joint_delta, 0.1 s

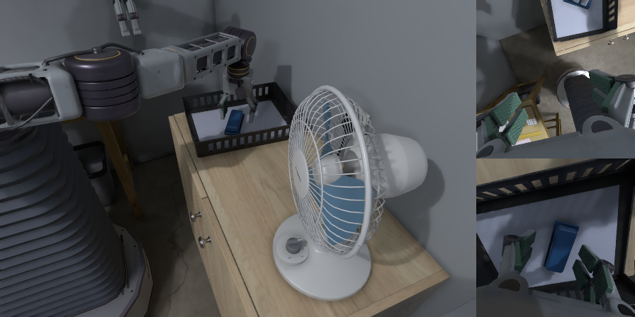R joints 85 3 -99 40 -84 79 -19, 728 -13 60, 0 4 -100, -84 55 3, 78. L joints 100 51 -80 115 -77 103 -114, 476 170 304, 0 0 -100, 0 -100 0, 112. Torso joints 318. Camera 440 -749 612, 26 68 -69, 93 -37 -1

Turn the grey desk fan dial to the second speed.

R510560553538552502523500 L500499500500500500500500
